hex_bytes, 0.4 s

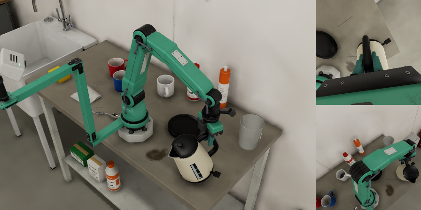R 180 1024 981, 0 100 0, 41 0 -91, 22. Camera 2152, -1 65 76, 100 2 0

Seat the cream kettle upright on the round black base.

7CF70E6867FC802773FFF
